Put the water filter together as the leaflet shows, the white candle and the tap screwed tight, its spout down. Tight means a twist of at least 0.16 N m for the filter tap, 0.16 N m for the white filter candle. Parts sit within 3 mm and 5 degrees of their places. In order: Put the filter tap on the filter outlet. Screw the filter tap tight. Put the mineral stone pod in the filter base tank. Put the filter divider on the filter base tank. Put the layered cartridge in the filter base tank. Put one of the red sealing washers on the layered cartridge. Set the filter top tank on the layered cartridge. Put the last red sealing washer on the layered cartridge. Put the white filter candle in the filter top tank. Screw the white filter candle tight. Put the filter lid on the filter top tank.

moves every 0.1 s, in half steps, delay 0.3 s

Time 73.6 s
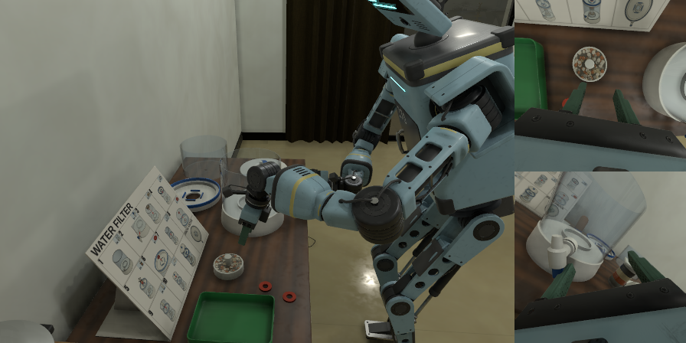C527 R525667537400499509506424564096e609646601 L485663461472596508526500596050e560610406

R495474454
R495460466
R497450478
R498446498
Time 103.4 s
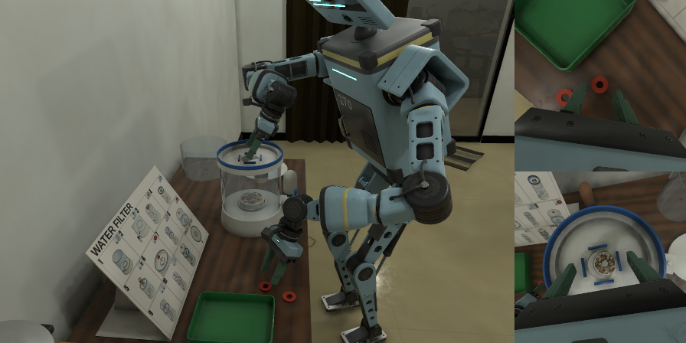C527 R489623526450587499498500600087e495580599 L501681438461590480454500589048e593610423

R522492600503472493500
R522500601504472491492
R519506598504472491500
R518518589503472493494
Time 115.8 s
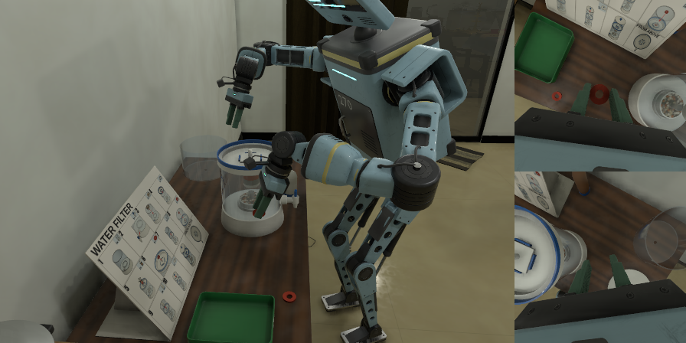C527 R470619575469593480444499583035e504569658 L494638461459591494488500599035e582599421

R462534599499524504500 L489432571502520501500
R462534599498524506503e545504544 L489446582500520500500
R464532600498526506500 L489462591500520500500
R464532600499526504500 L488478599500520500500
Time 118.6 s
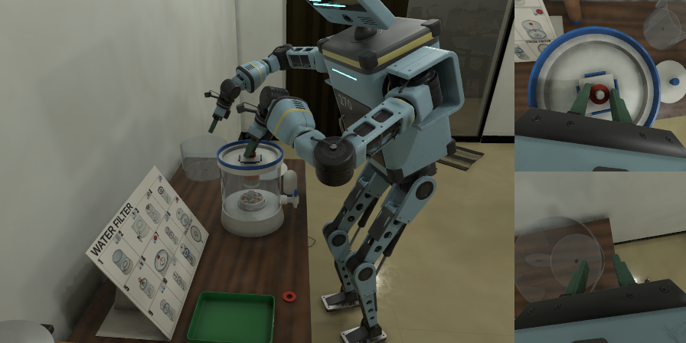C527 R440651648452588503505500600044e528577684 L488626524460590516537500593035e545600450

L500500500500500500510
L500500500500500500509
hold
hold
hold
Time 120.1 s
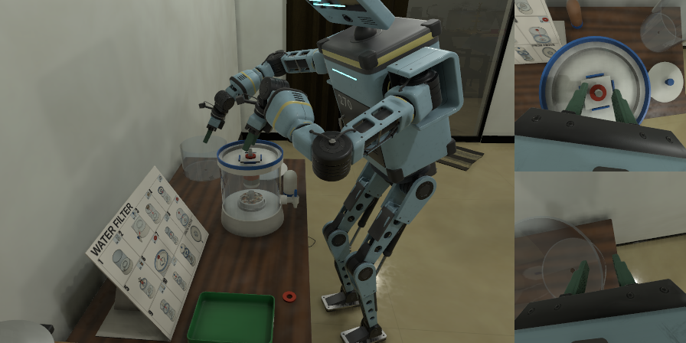C527 R432663648453588503505500600044e521583677 L488619524460590516537500593044e543596451

R500500500500500500460
R500500500500500500460
R501500498500500500460
hold
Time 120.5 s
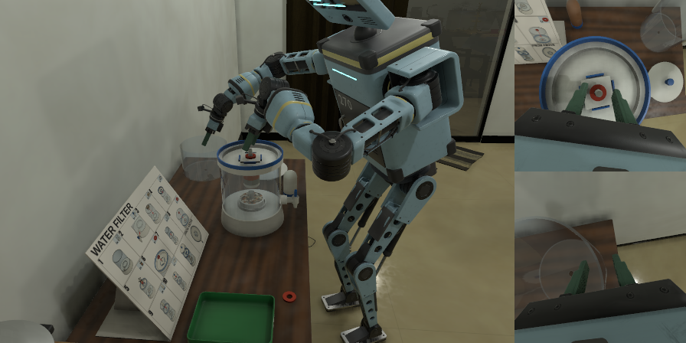C527 R430667648453588503505500600044e519584675 L488619524460590516537500593044e543596451

R500500500
hold
hold
hold
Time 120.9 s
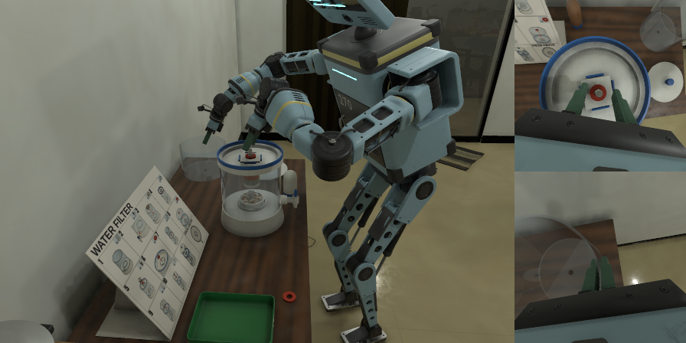C527 R430667648453588502505500600005e520584675 L488619524460590516537500593044e543596451

R501472496501494498500 L506480479501494498500
R504442489501488498500 L514460454501486496500
R507416466498484499500 L521452431502480494500
R515406448496482499500e509464515 L527462416501478492500
R517402436496482499500e506464511 L530480404501476492500
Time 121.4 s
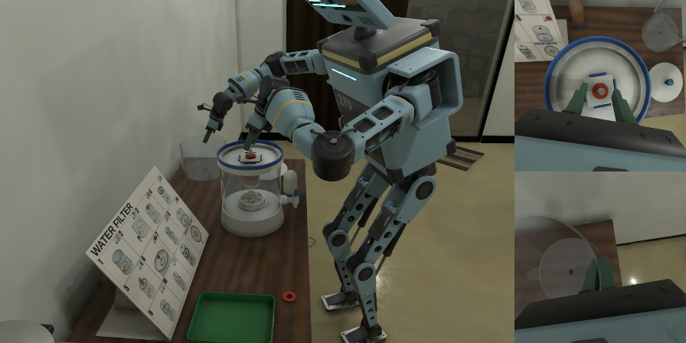C527 R431664648454589502502498600005e520584676 L488616521460590515534500594044e543596450

R520406435496482499500e505470509 L530502398500474494500
R521410433496480499500e502476505 L531530402500474494500
R519406432496480500500e498476499 L530548411500476496500e572510445
R521408431496482499500e493476495 L529564417498476495500
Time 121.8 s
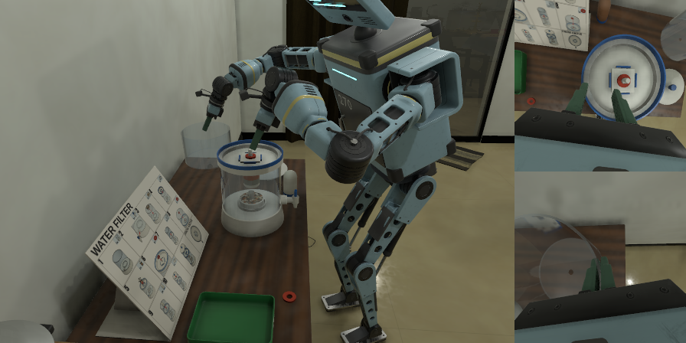C527 R434645637455589496488498599005e522577679 L494610503462592510517497598044e550592439

R521408431498482499500e490476492 L526572420500474496500
R521408431498480499500e487476488 L526578420500474496500
R519408430496480499500e484474485 L526576420499476497503
R519410430496480499500e479474478 L528576421499476497500
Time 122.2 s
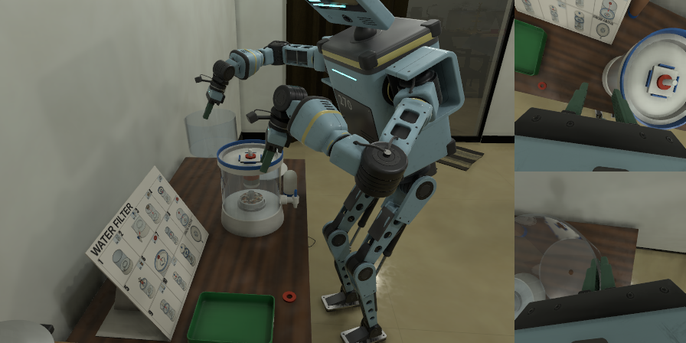C527 R439626623457590490474498596005e521571679 L501621484464593502498497600044e565594427

R522414429496480499500e477472476 L528578421499474497500
R524422425496480499500e476474473 L527576422499474497500
R525434422496480499500e474474468 L527576422499476497500
R527450416496480499500e472476463 L526576420499476497500
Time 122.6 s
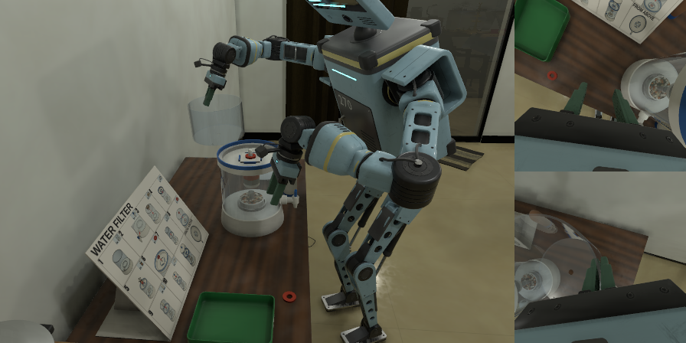C527 R443607609460590483459498591005e517566675 L506638466467594496480497598047e582597420

R530456411496482500500 L526574420499474497500
R532470405496482499500 L528576421500474496500
R531480401496480499500 L527576422500476496500
R533490397496480500500 L524576425499478497500
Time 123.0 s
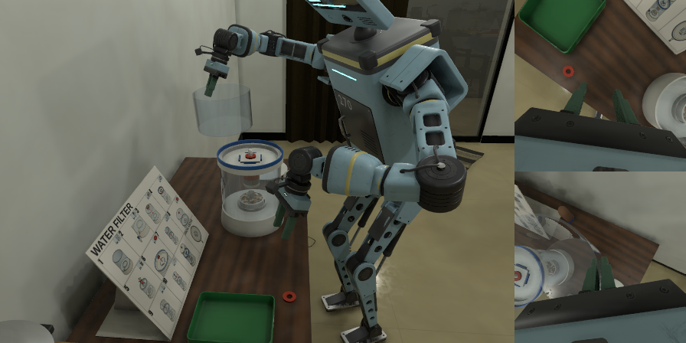C527 R449594591463590477446499584005e512560668 L511654449470595489462498592047e594598417

R536496394496480500500e468488440 L520576435498480499500
R536502394498478499500e470488436 L508568454498486499500
R536502394496478500500e471494432 L497556475
R534506395496480500500e474500431 L493532491500498500500
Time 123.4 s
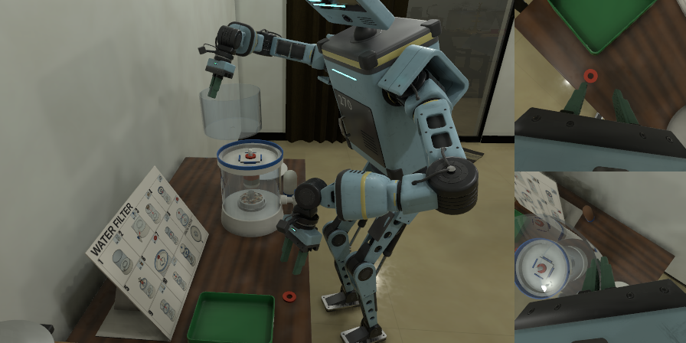C527 R455591573466590472436500576005e504558657 L516669434475596485447499585047e601599416

R533512401496482500500e476506430
R530512415496484500500e483506441
R524510436496486500500e489502457
R513506467
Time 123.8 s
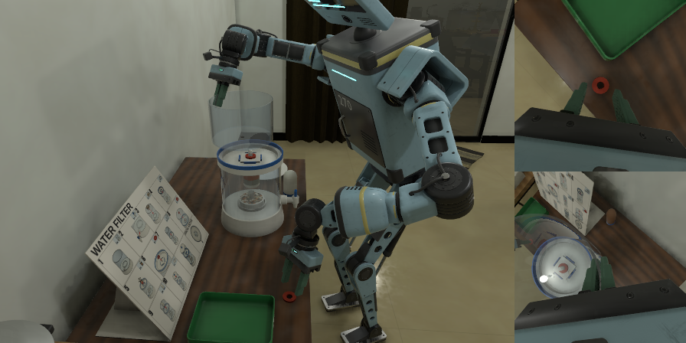C527 R463592547470589465423499564005e498556642 L516681428477596483442500581047e600603418

hold
hold
hold
R505508504496500494500
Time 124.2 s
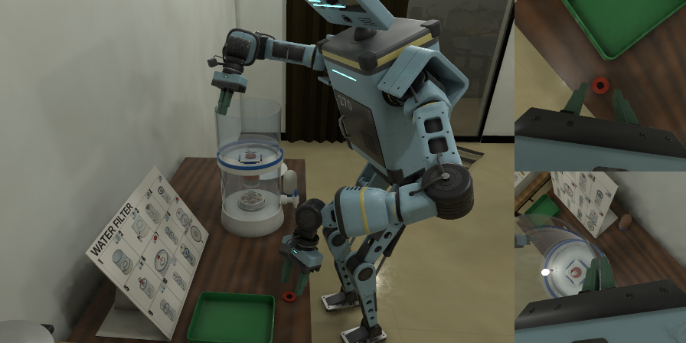C527 R467595535471588462419499558005e495557632 L516681428476596483442500581047e600603418

R507516509494500493500
R505520509493500495500
R501516503
R502518501
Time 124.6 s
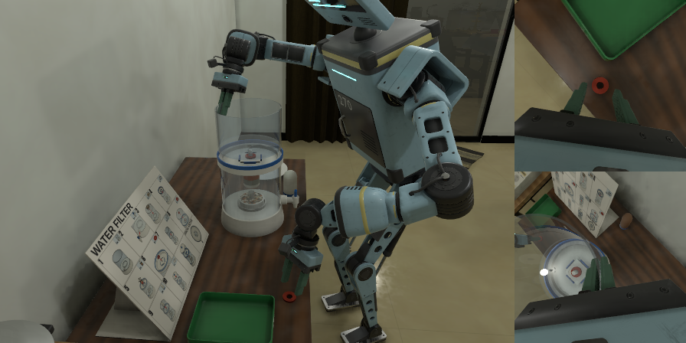C527 R467596536473588461419501558005e495557632 L516681428476596483442500581047e600603418

R503520499
R503522499
R501518498
R503514497
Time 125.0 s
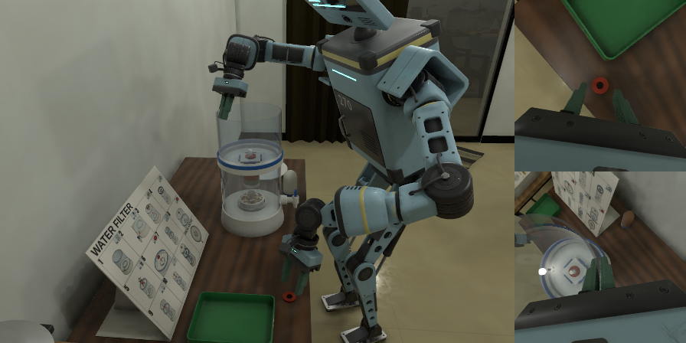C527 R467600537473587459419502558005e495560635 L516681428476596483442500581047e600603418

R503506497499500497500
hold
hold
R503502497498500499515
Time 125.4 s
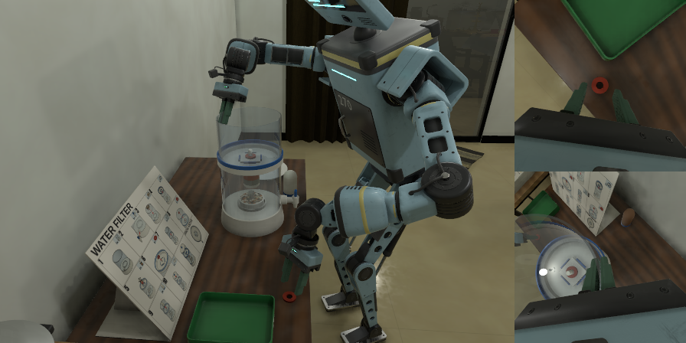C527 R467603537473588460419502558005e495562635 L516681428476596483442500581047e600603418

hold
hold
L500500500
R499500502
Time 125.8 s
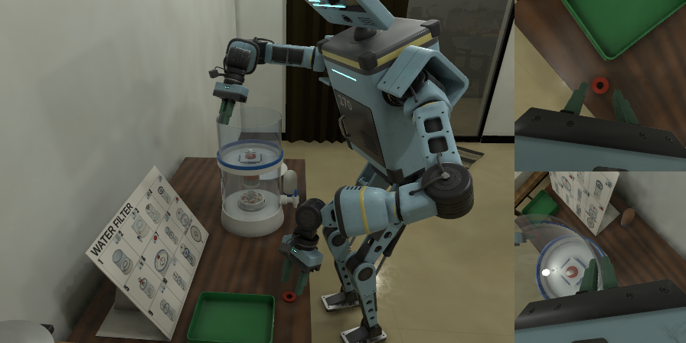C527 R468604537473588460419501558018e495562634 L516681428476596483442500581047e600603418

hold
hold
hold
R500482500
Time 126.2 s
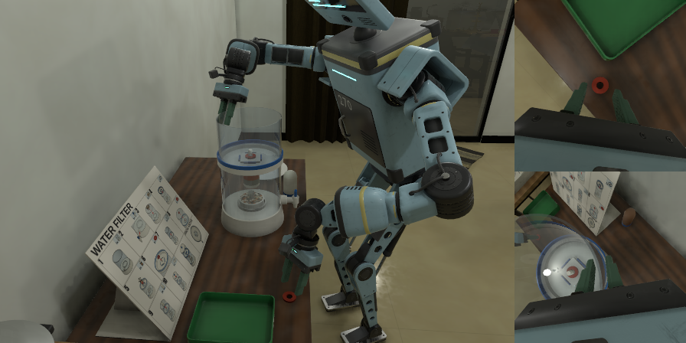C527 R468604537473587459419502558020e495562634 L516681428476596483442500581047e600603418

R500464500 L500502500
R500448500 L495516496
R500446500 L491532494
R498450499 L490538494
R498462499e503476497 L491536494
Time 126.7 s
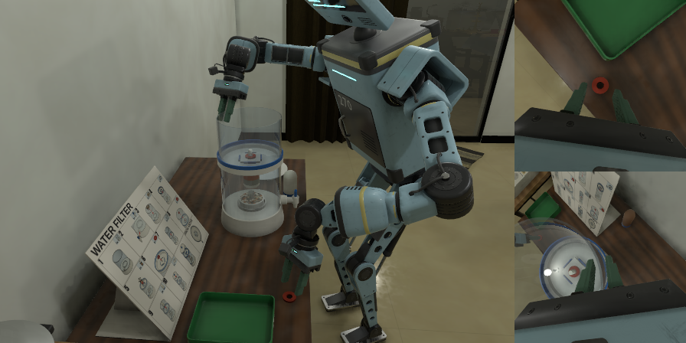C527 R468600537473587459419502558020e495561634 L516681428476596483442500581047e600603418

R500478500 L495522496
hold
hold
L500500500500500500484
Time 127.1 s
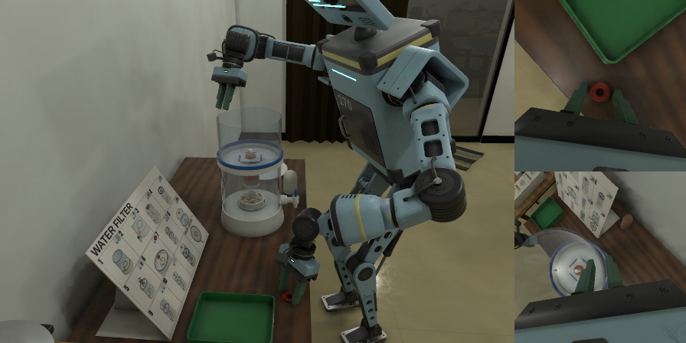C527 R467590537473587459419502558020e496556634 L514688426477596483442500581047e598607420

hold
hold
hold
hold
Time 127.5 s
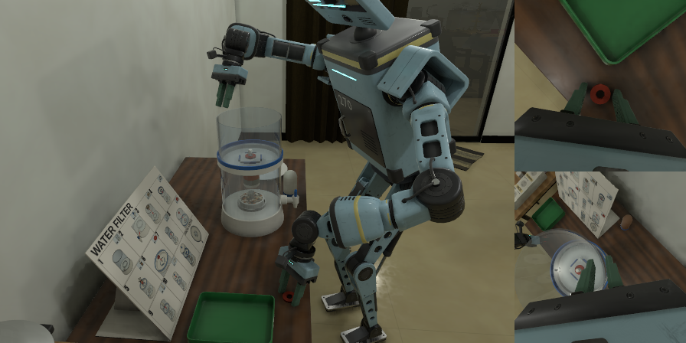C527 R468589537473587459419502558020e496555634 L514689426477596483442500581047e597608421

hold
R494500526501508498500 L499472504500506500500
R491500555501518496500 L496440511500512500500
R487498581504526495500 L491416529500516500500
R483504595504530495500 L487410549501518498500
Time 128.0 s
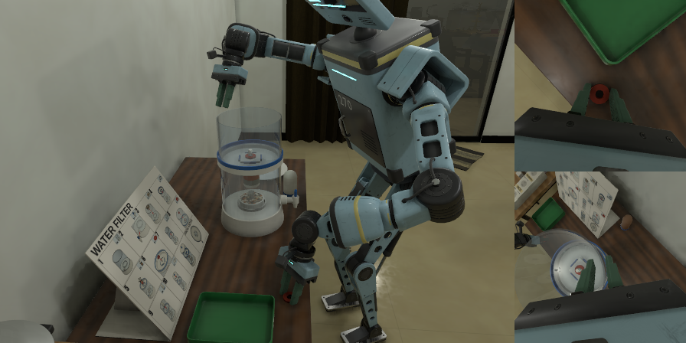C527 R468589537473588460419502559020e496555634 L514689426477596483442500582034e597608421

R482514598503532497500e525500566 L481406557501520498500e485470490
R485524597503534497500 L481408559501520498500
R485534595503534497500 L482408562500520500500
R484542593503534499500 L483408564500520500500
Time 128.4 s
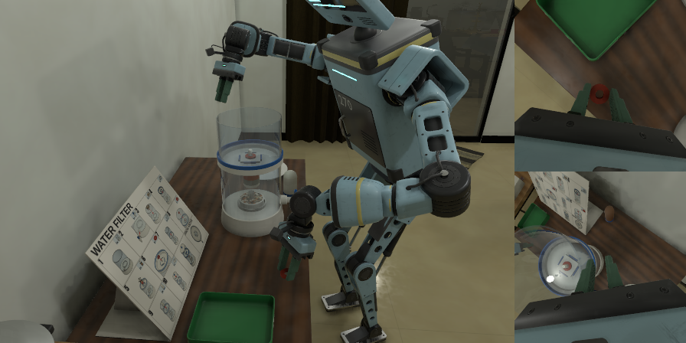C527 R464589555469589467432503574020e499556644 L512670434475596486453500588034e598602418

R485544591503534499500 L481406563503518499500
R485544591503534499500 L480408561503518499500
R485544591504534500500e534514550 L480408561501520498500
R484546593504534500500e533516546 L482408562501520498500
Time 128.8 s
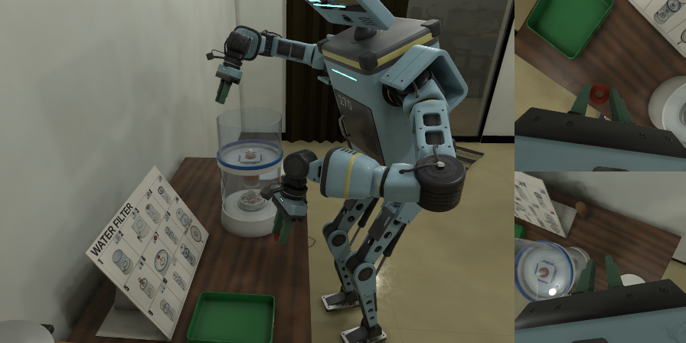C527 R461596573464590476450503587020e505559658 L509653445473596489465501594034e593597417

R485542591502532501500e536516545 L481406563500520500500
R488542588502530501500 L482408562500520500500
R489532571502526501500 L482406562500520500500
R492528553503520499500 L482408562501520498500e432462524
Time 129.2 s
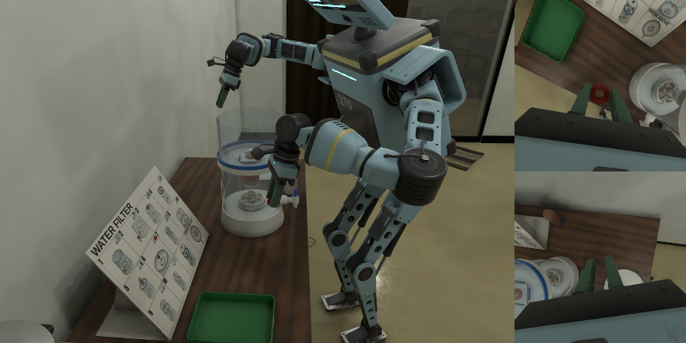C527 R458607595459591490477501597020e512562669 L505630461473596495480500598034e583594419

R495514528502512501500 L482408562501520498500e435436521
L482408562501518498500e442418520
R500500500500500500500 L482408562500518500500e447414524
L482408562500520500500e451418530
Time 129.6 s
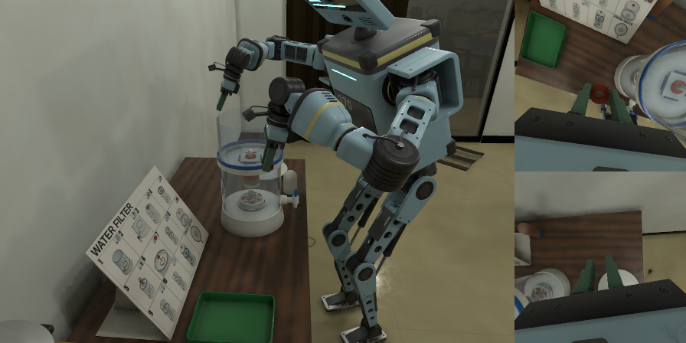C527 R456613609458591498494500600020e518566676 L501610474472596499496500600034e569588423

R500500500 L483412564503520499500e455418536
L481420568502518501500e457426543
L477444579502518501500e456434551
L474468591502520501500e453452559
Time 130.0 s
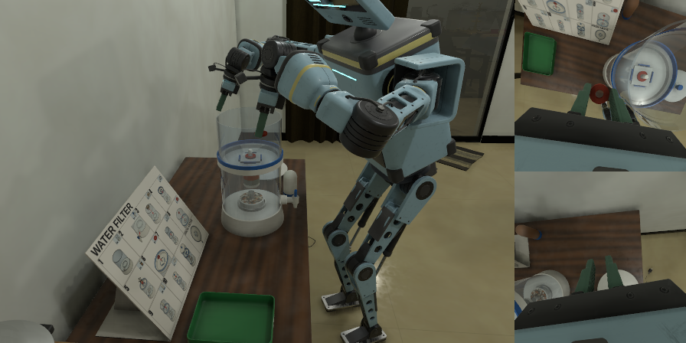C527 R455614610458591498495500600020e519566676 L498590488473596502511500599034e557571429

L472492601499520502500e448476565
L472510603500520504500
L477538590501518503500
L483560569501514503500
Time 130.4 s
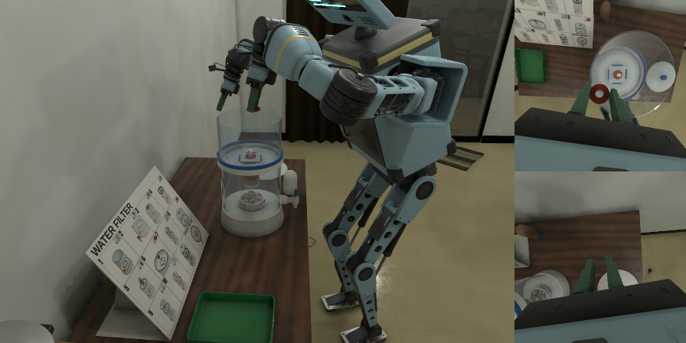C527 R456614610458591498495500600020e519566676 L493579506474596507525500597034e547557440

L491584537501508503500
L498598510
L503600499
L503594499
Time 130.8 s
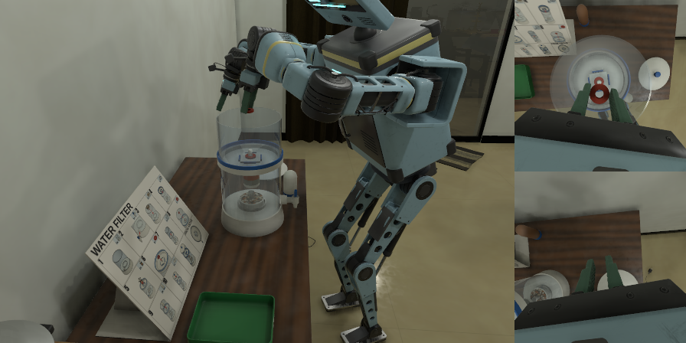C527 R456614610458591498495500600020e519566676 L488587523473596510535500594034e538559452

L502580501
L502564501
L502538501
hold
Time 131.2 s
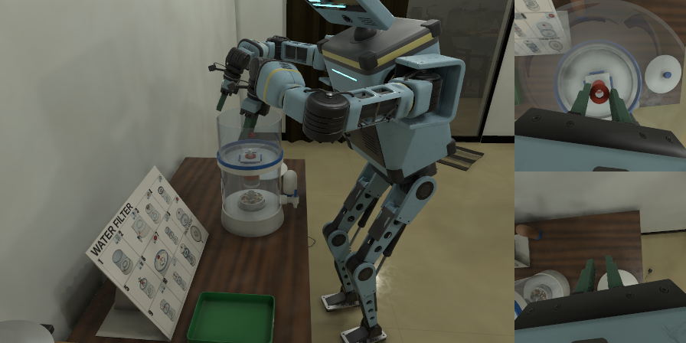C527 R456614610458591498495500600020e519566676 L488610524473596510536500593034e538570451

hold
hold
L499510502
L499522502
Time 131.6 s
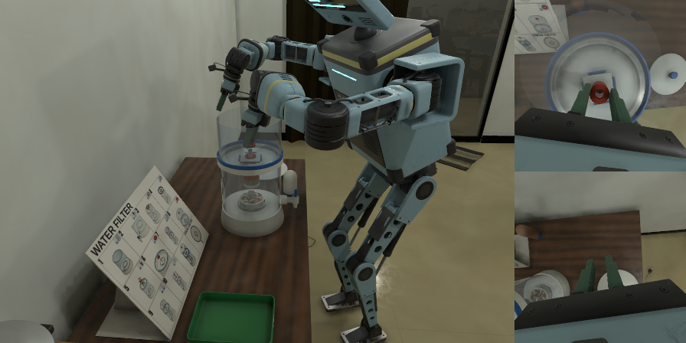C527 R456614610458591498495500600020e519566677 L488616524473596510536500593034e538575450

L499526502
L499522502
L500522500
L500522500
L500514500
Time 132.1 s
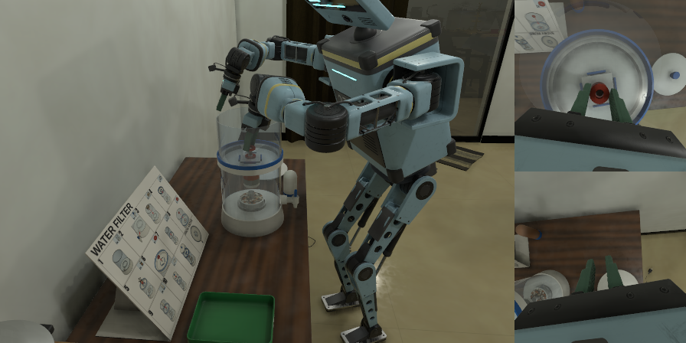C527 R456614610458591498495500600020e519566677 L488619524473596510536500593034e538577450

hold
L500500500
hold
L500500500501502498510
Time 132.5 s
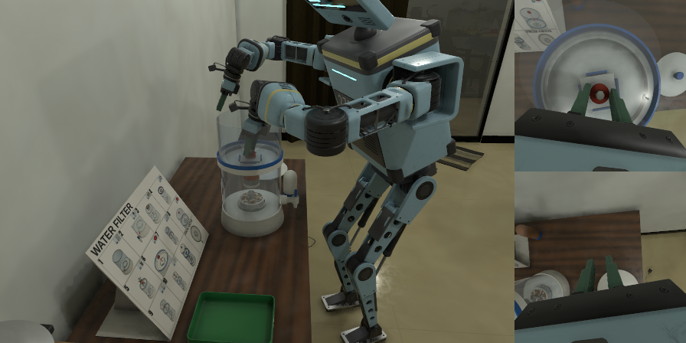C527 R456614610458591498495500600020e519566677 L488624524473596510536500593034e538580450

hold
L500500500500500500500
hold
hold
hold
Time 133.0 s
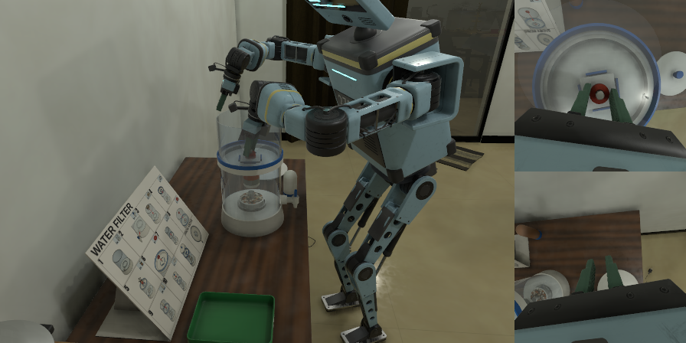C527 R456614610458591498495500600020e519566677 L488624524473596511537500593034e538580450

hold
hold
hold
hold
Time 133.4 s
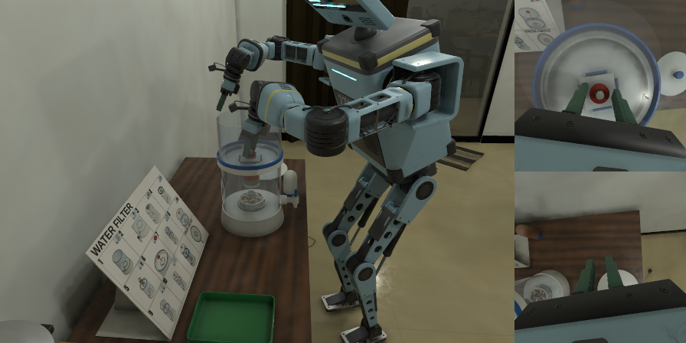C527 R456614610458591498495500600020e519566677 L488624524473596511537500593044e538580450

R523512486501496496506 L500470500
R549526468501492492514 L498438499
R570536455503490488500 L498410499e494444504
R581542449504488484509 L498398499
R587544444504486484500 L498390499
R589546445504486484508 L500394496500498500500
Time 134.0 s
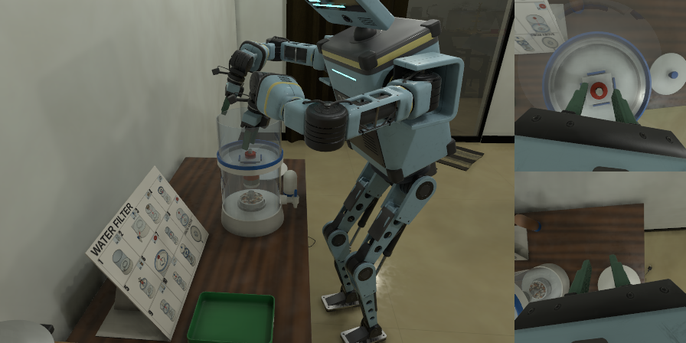C527 R462617605461592497491499600034e518567676 L488616524473596511537500593044e538576450

R586546446504486484500e470508467 L506408474498492499500
R587546444504486484509 L516426450498486499500
R588544443504486484500 L524450424499478502500
R589544445502486484509 L532472405499472502500
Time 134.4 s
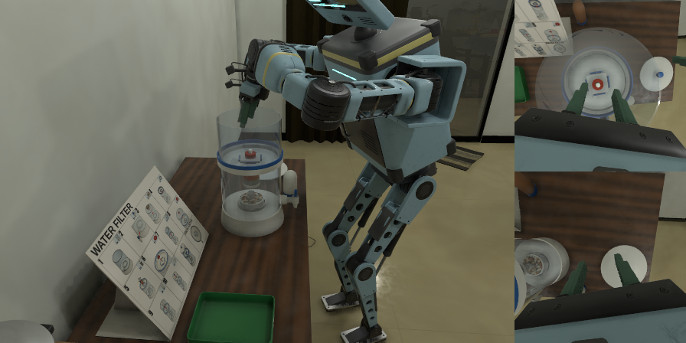C527 R479626595471596497483498598051e514569671 L488595524473596511536500593044e537563452

R587544444502486484500 L536488396497470501500
R586544446504486484508 L536496394497472503500
R586544446504486484500e464528423 L536504396499472504500
R586544446504486484508 L537512398499472502500
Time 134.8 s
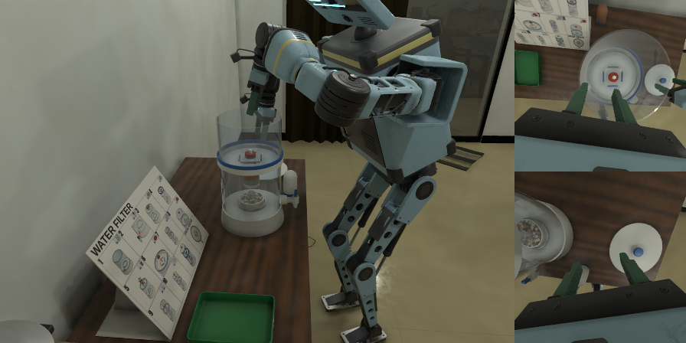C527 R500637581483599497471498596069e506573661 L494583506471595505519501598044e545558442

R580548450503486486500 L535524402499472504500
R571552457503488488500 L533534408499470504500e577518449
R545554473501494492500 L531548411499470504500e579522454
R520550489500498496500 L530556415500472506500e581528459
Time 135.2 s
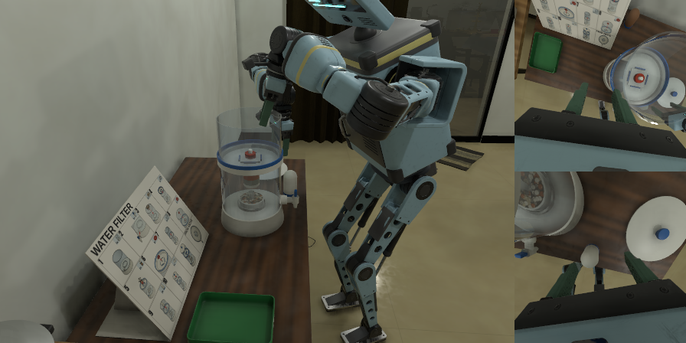C527 R516645571493600499462498592085e498579645 L501584486468595498500502600044e559560428

R505532498 L529566417500472506500e581532466
L530566419500472506500e583528471
R500500500 L530568419500472506500
L530566421500474506500
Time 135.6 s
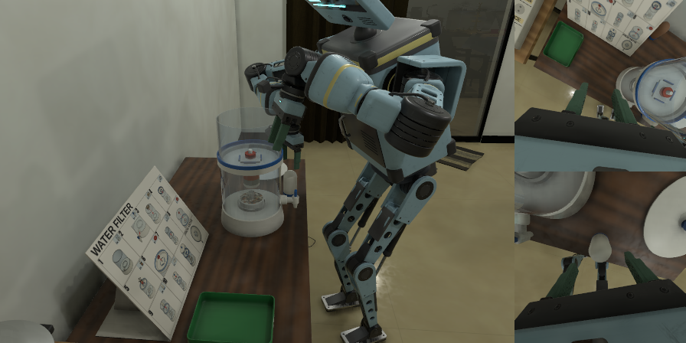C527 R527657565500600500457500590085e497588634 L508594467465593490479502598044e577565417

L525556432498478506500
L518542449499482504500
L509522473
hold
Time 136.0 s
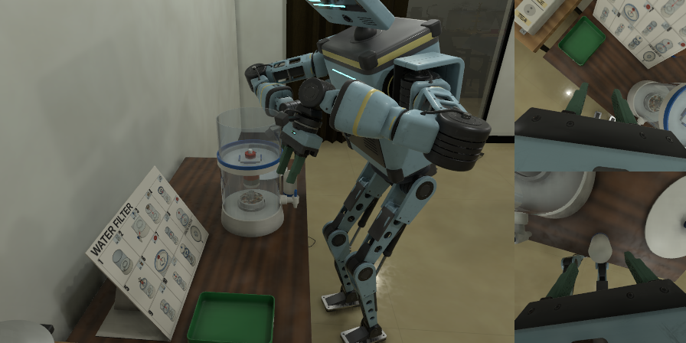C527 R527658565500600500457500590085e497589634 L514610447463591482457500590044e594571412

L500500500
hold
R500504500
R501520498
R501540498
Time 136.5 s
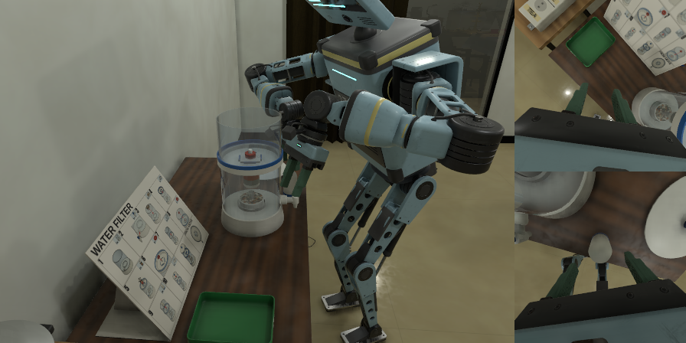C527 R527658565500600500457500590085e497589634 L516614442463591480452500588044e601573411

R500550500
R500552500
R500552500
R500552500
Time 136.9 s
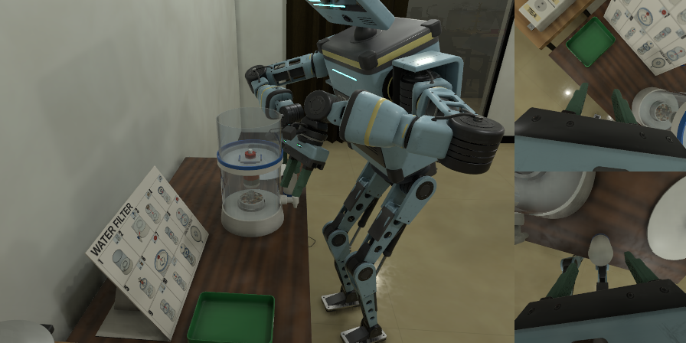C527 R527661564500600500457500590085e498592634 L516614442463591480452500588044e601573411

R500550500
R501544498
R501526498
R500508500
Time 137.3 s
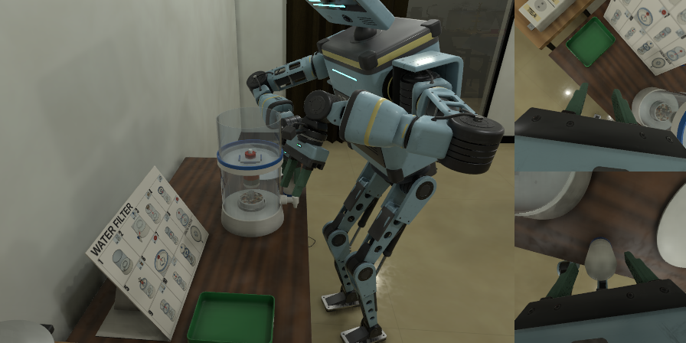C527 R527674564500600500457500590085e500598633 L516614442463591480452500588044e601573411

hold
R500500500500498500460
R500500500500498500460
R500500500500500500460
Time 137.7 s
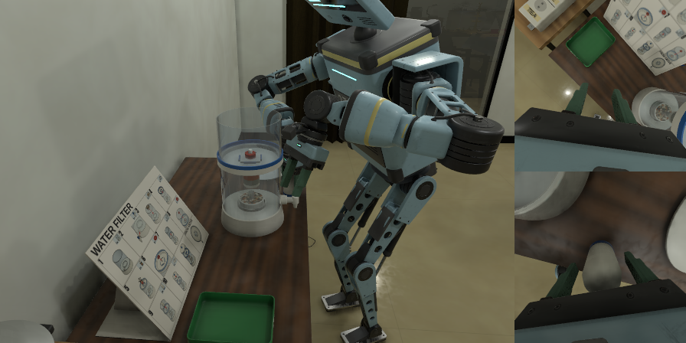C527 R527680564500600500457500590085e501601633 L516614442463591480452500588044e601572411

R500500500500502500460
R500500500500500500460
R500500500500500500490
R500500500500500500490
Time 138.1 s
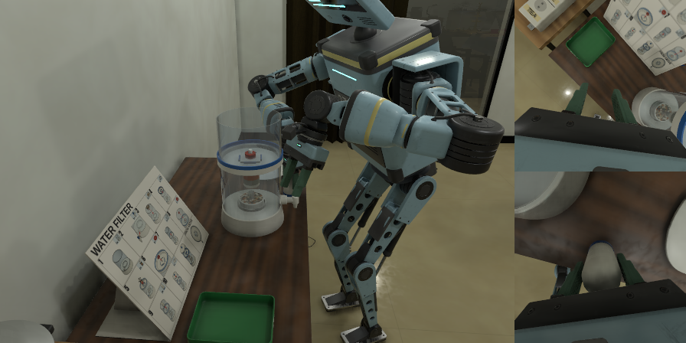C527 R527680564500600500456500590059e501601633 L516614442463591480452500588044e601572411

R500500500500500500490
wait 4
R500470500500498500500
R500438500500494500500
R499412497500492500500
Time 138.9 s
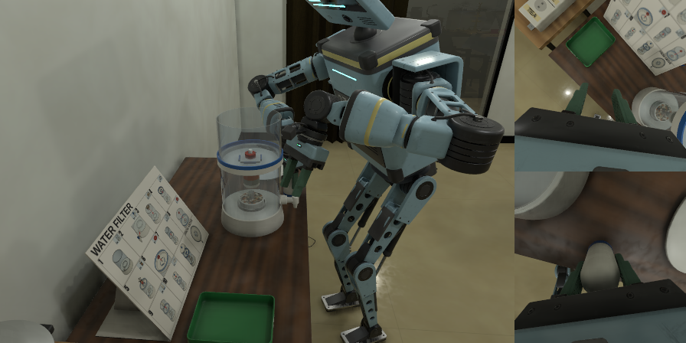C527 R527680564500600500456500590053e501601633 L516614442463591480452500588044e601573411

R499400497502490501500
R497392497500488500500
R497390497501488498500e483430500
R497390497501490498500e486428497
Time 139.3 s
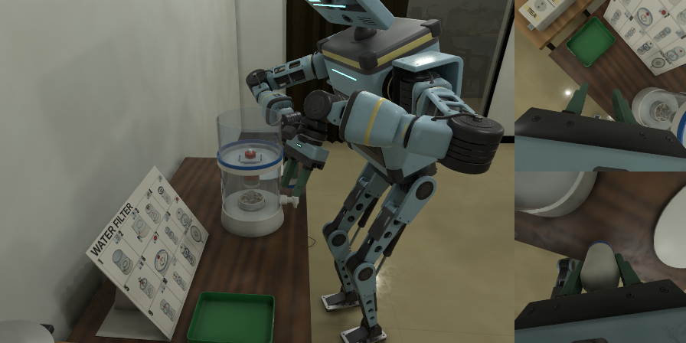C527 R527666564500600500452500588053e499595634 L516614442463591480452500588044e601573411

R497392497500490500500e491430496
R497392497500490500500e494430498
R497392497500490500500
R497392497500488500500
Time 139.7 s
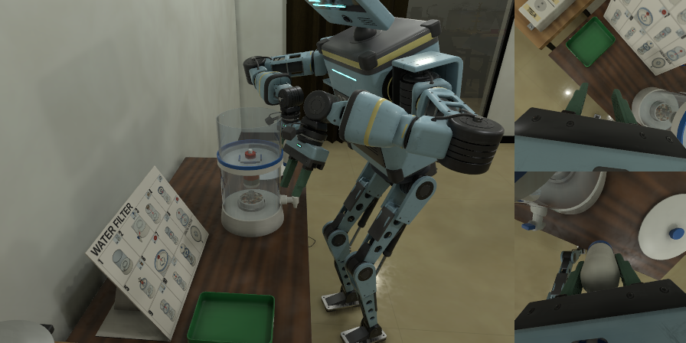C527 R526642563500600500445500584053e495581634 L516614442463591480452500588044e601573411

R497392497500488500500
R497392497501490498500
R497392497501490498500e510434497
R497394497500490500500e511438494
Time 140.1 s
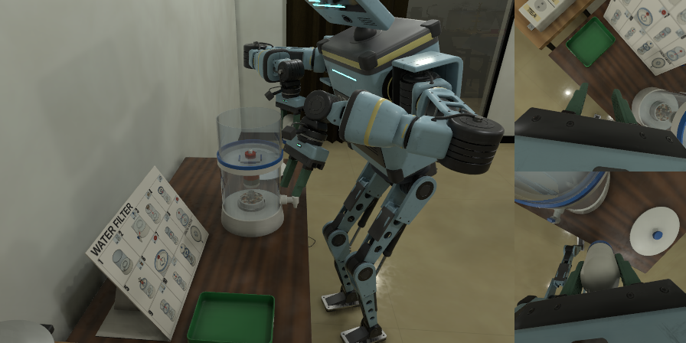C527 R526622563500600499439500579053e495566634 L516614442463591480452500588044e601573411

R496396494502490501500e510442491
R490406487500488500500e510452487
R481414477500488500500e508456480
R470434468500490500500e503472471
